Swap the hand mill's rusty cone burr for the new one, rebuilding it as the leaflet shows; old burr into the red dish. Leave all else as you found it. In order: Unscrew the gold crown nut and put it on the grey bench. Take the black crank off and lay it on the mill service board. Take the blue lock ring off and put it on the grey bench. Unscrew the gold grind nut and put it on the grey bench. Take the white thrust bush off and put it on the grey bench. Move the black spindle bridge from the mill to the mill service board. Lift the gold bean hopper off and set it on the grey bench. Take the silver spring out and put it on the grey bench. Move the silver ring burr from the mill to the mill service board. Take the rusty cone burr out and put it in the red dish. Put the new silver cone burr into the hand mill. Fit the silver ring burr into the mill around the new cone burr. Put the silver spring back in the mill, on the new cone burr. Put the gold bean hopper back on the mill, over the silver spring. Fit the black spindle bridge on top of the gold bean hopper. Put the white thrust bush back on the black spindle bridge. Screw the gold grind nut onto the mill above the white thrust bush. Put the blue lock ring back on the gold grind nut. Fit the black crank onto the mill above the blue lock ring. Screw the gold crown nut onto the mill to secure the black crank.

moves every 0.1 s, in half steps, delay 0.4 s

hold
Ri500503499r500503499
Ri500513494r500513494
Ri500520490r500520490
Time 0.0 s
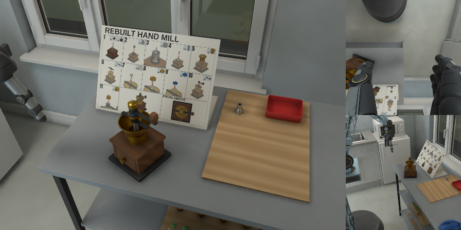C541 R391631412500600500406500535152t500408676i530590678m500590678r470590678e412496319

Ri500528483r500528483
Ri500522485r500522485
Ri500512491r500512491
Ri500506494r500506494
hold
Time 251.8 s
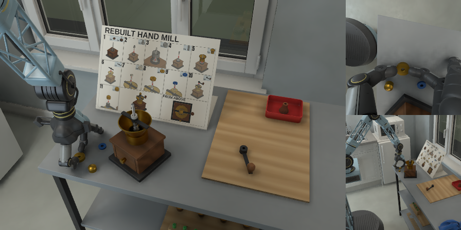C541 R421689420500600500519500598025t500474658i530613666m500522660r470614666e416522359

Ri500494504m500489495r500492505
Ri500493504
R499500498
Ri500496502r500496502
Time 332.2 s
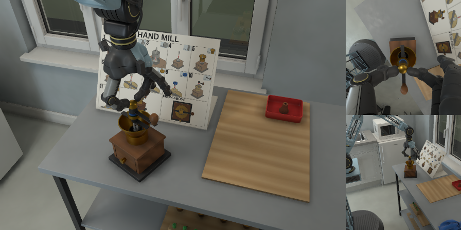C541 R469636420500600500579500561018t500478658i530594676m500519661r470601674e431503331

R500500500t500501499m500498499r500501500
R500500500499498498500t500499500m500501500
R500500500499450498500
R500500500500418500500t500498500m500502500
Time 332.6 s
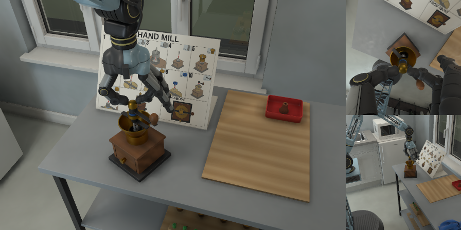C541 R470636420500600500600500499018t500478659i530594676m500519661r470599675e425503333

R500500500500404500500t500498500i500509496m500503500r500506496
R500498500500402500500i500513493r500508495
R498498501500402500500i500517491r500514491
R498498501500402500500i500516490r500516489
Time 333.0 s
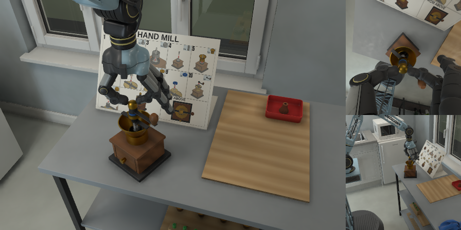C541 R469636420500600500600500507019t500477658i530594676m500519661r470600675e425503333

R500500500500402500500t500500499i500513491r500514489
R499500498500402500500i500512491r500510492
R499500498500402500500i500509493r500508493
R500500500500404500500r500505496
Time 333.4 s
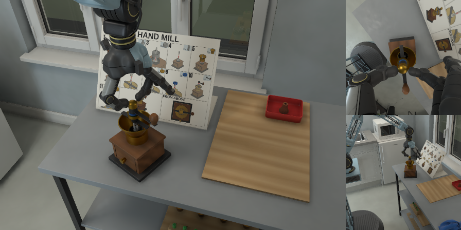C541 R469636420500600500572500569023t500476658i530609668m500522661r470611668e430503331

R500500500500404500500r500504496
R500500500500402500500i500501499r500502498
R499500498500402500500
R499500498500404500500
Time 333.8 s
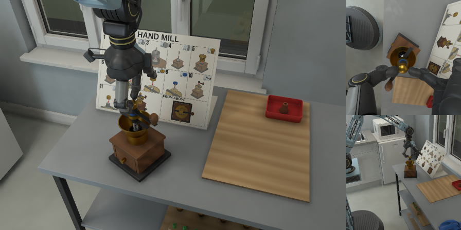C541 R469636420500600500512500599023t500476657i530623658m500522661r470622660e435503329

R502500499500404500500
R502500499500402500500
R502500499500402500500
R499500498500402500500
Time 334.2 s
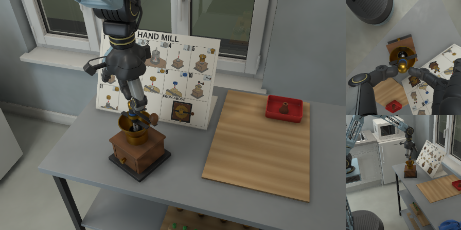C541 R469636420500600500447500585023t500476657i530624657m500522661r470624657e441503327

R499500498500404500500
R500500497500404500500
R502500499500402500500
R502500499500402500500
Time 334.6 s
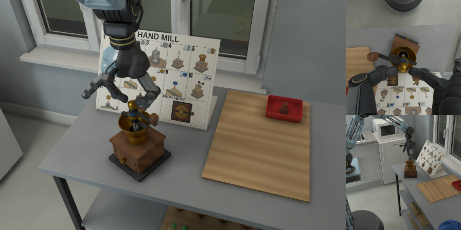C541 R469636420500600500405500532023t500476657i530625657m500522661r470624657e446503325

R500500500500402500500
R502500499500404500500t500501500m500498499
R503500500500404500500t500505500m500494499
R503500500500404500500
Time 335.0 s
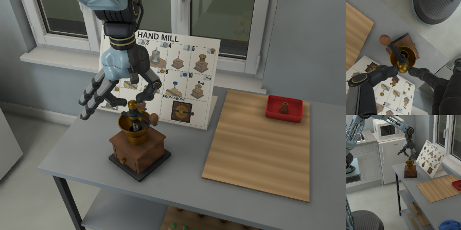C541 R469636419500600500407500465023t500476657i530625657m500522661r470624657e452504323

R500500500500430500500m500495500
R500500500500466500500t500499500m500499499
Rt500501498i500497503m500495497r500497502
Rt500504497i500493506m500492495r500493506
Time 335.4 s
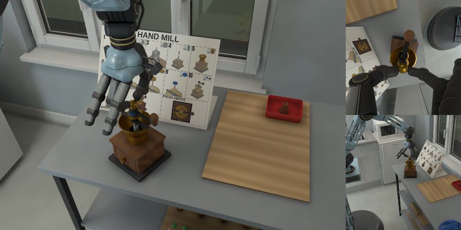C541 R469636419500600500450500414018t500478657i530625657m500519660r470624657e459506321

R500500500t500505497i500493506m500490495r500493506
R500500500500514500500t500506497i500492506r500492506
R500500500500548500500i500492506r500492506
R498500501500582500500i500492506m500490495r500492506
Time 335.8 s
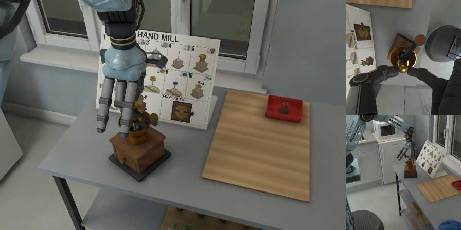C541 R469636419500600500471500404017t500478658i530624658m500519660r470623659e463507320

R496500501500598500500i500492505r500492505
R497500503500600500500i500492505r500492505
R497500503500602500500i500492505r500492505
R497500503500602500500i500492505r500492505
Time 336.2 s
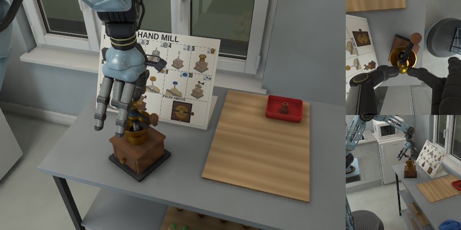C541 R470636419500600500452500412017t500478657i530614666m500518660r470613666e461507320

R497500503500600500500
R498500504500596500500
R500500503500596500500
R500500503500596500500
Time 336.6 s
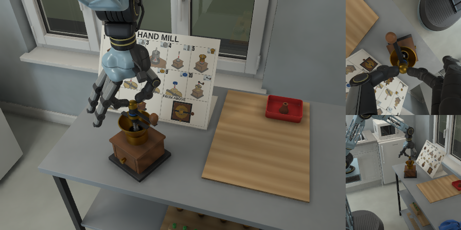C541 R469636419500600500407500464016t500478657i530604672m500518660r470604672e454505322

R500500503500596500500
R500500503500596500500
R500500503500596500500
R500500503500596500500
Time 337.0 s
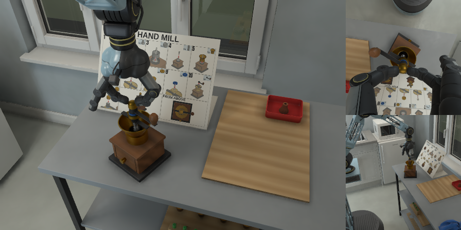C541 R469636419500600500405500531016t500478657i530600675m500518660r470599675e448504324

R501500504500596500500
R503500503500596500500
R501500502500596500500
R501500502500596500500
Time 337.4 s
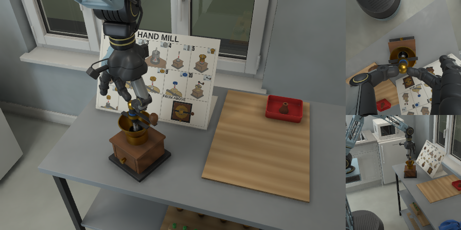C541 R469636419500600500445500583016t500478657i530600675m500518660r470599675e442503326

R501500502500596500500
R503500500500596500500
R503500500500596500500
R502500499500596500500
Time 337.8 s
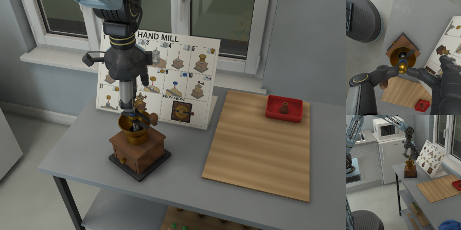C541 R469636420500600500509500600016t500478658i530600675m500518660r470599675e437503329

R502500499500596500500
R502500499500596500500
R502500499500596500500
R502500499500594500500
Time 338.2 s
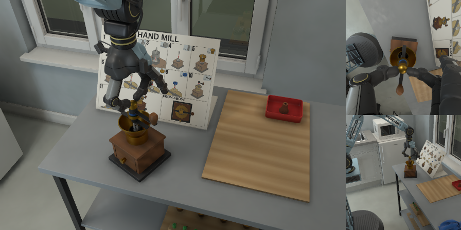C541 R469636420500600500569501572016t500478658i530600675m500518660r470599675e432503331

R499500498500582500500t500504498m500494497
R499500498499542498500t500501500m500498500
R500500500499494498500t500499500m500501500
R500500500500446500500
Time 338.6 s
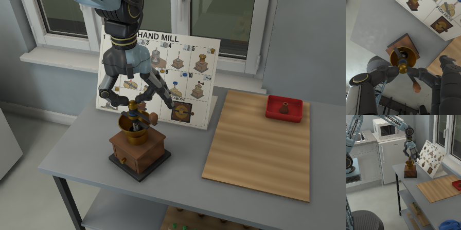C541 R470636420499600500599501513016t500478658i530600675m500518660r470599675e427503333

R500500500500416500500t500498500m500501500
R500500500500402500500t500498500m500501500
R498498501500400500500t500498500m500502500
R498498501500402500500t500499500i500507496m500503500r500507496
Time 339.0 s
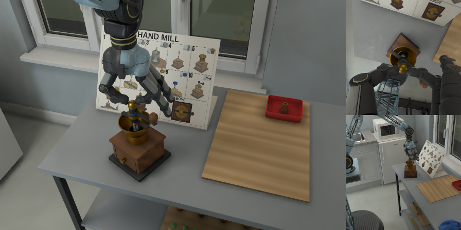C541 R470636420500600500600500494017t500478658i530600675m500518660r470599675e424504334

R500498500500402500500i500514491m500502500r500514491
R499500498500402500500i500514491r500519487
R499500498500402500500i500513491r500517488
R499500498500404500500t500501500i500513490r500512491
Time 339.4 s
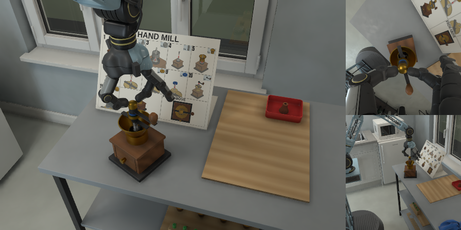C541 R469636420500600500582500557021t500476658i530600675m500520660r470599675e429503332

R500500500500404500500i500510492r500507494
R500500500500402500500
R500500500500402500500i500503497r500502498
R500500500500402500500r500504496
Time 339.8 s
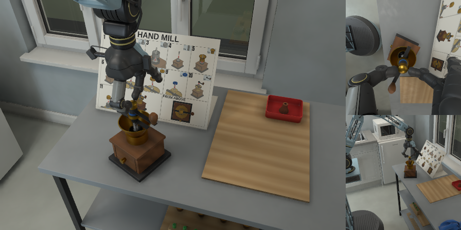C541 R469636420500600500527500596023t500476658i530616664m500521660r470620661e434503330

R500500500500404500500
R500500500500404500500i500503497
R500500497500402500500
R500500497500402500500r500505496
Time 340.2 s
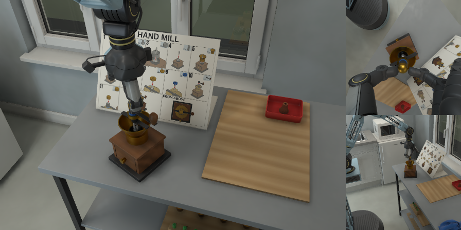C541 R469636420500600500460500592022t500476658i530623658m500521660r470621660e440503327

R500500497500402500500
R502500499500404500500r500503497
R500500500500404500500i500504496
R500500500500404500500
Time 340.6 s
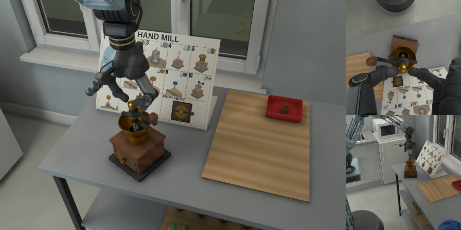C541 R469636419500600500411500546022t500476658i530622660m500521660r470622660e445503325

R500500500500402500500
R502500499500402500500
R502500499500402500500t500502500i500503497m500498500
R502500499500402500500t500505500m500495500r500499501e528508493
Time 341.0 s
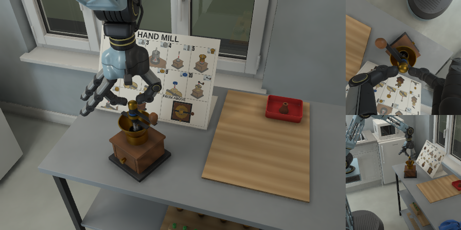C541 R469636419500600500402500480022t500476658i530622660m500521660r470625656e451504323

R500500500500406500500m500495500
R500500500500434500500t500499500m500495500
R500500500500470500500t500501499i500503497m500497498r500499501
Rt500503498i500500499m500493496r500494505
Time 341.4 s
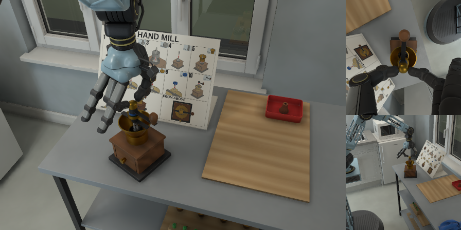C541 R469636419500600500437500422020t500477658i530621660m500521660r470625656e458506321

Rt500506497i500496503m500491494r500493506
R500500500i500494505r500492506
R500500500500516500500t500507497i500495504m500489495r500492506
R500500500500552500500i500496503r500492506
